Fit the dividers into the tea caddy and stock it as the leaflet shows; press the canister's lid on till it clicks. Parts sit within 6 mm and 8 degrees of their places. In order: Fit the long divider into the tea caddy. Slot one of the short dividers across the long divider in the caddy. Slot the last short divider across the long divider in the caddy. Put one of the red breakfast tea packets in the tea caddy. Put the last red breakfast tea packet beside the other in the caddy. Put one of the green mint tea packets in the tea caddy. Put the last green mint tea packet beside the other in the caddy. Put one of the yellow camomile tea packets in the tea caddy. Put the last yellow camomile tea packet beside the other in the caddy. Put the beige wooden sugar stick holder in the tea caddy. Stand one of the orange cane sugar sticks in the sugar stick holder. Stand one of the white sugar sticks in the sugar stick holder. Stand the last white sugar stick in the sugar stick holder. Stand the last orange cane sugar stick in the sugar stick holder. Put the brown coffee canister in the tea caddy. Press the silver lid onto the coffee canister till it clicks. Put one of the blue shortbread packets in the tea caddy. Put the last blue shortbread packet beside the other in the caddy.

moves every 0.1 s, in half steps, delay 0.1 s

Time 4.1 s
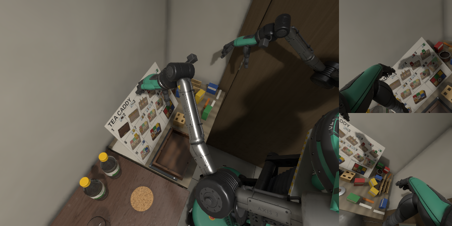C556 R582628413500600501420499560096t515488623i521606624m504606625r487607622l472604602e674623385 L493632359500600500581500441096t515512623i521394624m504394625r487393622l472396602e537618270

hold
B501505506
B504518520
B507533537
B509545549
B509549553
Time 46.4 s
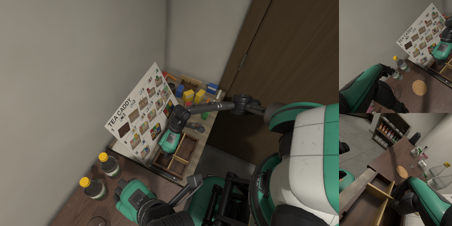C556 R510697326497600498455496411001t515538624i524553626m507554625r490543556l478542552e596667378 L487634268499600500576501435096t515512623i521394624m504394625r487393622l472396602e511641188

hold
hold
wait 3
R500500500t501505498i499498499m500497499
Rt499500500i500499500m500499500
Rt500499500i500501500m500501500
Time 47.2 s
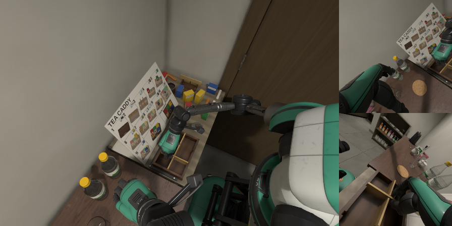C556 R510699326497600498455496411001t515538624i524553626m507554625r490543556l478542552e597668378 L487635268500600500576501435096t515512623i521394624m504394625r487393622l472396602e511641188

Rt500499500i500502500m500502500
Rt500498500i500503500m500503500
Rt500497500i500503500m500503500
Rt500496500i500504500m500504500
Rt500498500i500505500m500504500r500499502l501498503
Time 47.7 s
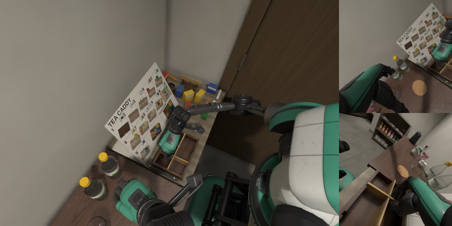C556 R510699326496600498455496411007t514535624i524556626m507557625r490543556l478542552e597668378 L487635268500600500576501435096t515512623i521394624m504394625r487393622l472396602e511641188

Rr500498506l500499503
Ri500502500r500499505l501498505
R500488500m499500500r500499503l500500503
R500470500r500500502l500500503
R502462498500508500500t501499500i500501500m500501500r500500502l500500502
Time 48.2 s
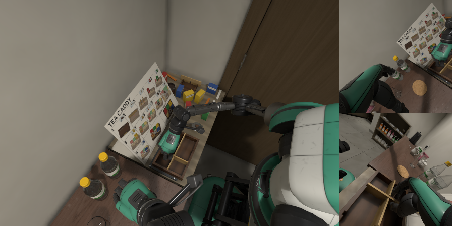C556 R510699326497600498455496411014t514533624i524561626m507561625r490541561l478540556e597668378 L487635268500600500576501435096t515512623i521394624m504394625r487393622l472396602e511641188

R504470499500520500500m500501500
R505480505500530500500r500500502
R508486518500536500500l500499501
R511490533500538500500r500500502
R513492544498538500500r500499501
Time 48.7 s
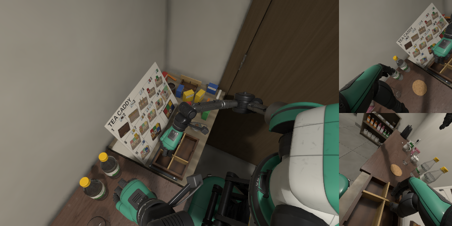C556 R511692327496600498440496420015t515532624i524562626m506562625r490541564l478540558e600666381 L487635268500600500576501435096t515512623i521394624m504394625r487393622l472396602e511641188

R514492550498538502500r500499501l501500501
R515494552500538502500
R516494557500538500500
R516494559500536500500
R515494561500536500500
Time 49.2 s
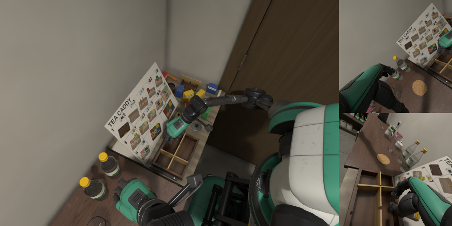C556 R515689341495600499414495449015t515532624i524562626m506562625r490540566l479539560e613663386 L487635268500600500576501435096t515512623i521394624m504394625r487393622l472396602e511641188

R515494561500538500500
R515496561500538500500
R515496561500538500500
R515496563502538500500
R517496565502538500500
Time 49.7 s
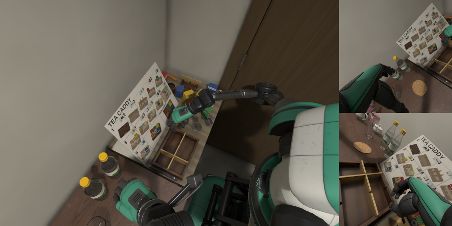C556 R519688358494600500402494482015t515532624i524562626m506562625r490540566l479539560e624658389 L487635268500600500576501435096t515512623i521394624m504394625r487393622l472396602e511641188

R517496563500538500500
R517496563500536500500
R517496563500536500500
R517496563502538500500e521476507
R517496561502538500500e517478506
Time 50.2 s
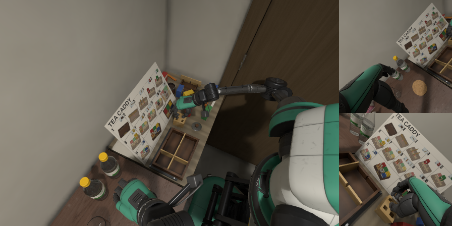C556 R524687375494600502402493517015t515532624i524562626m506562625r490540566l479539560e633651391 L487635268500600500576501435096t515512623i521394624m504394625r487393622l472396602e511641188

R517498561500538500500e515480505
R517496563500538500500
R517498561502538500500
R517498561502538500500
R517498561500538500500
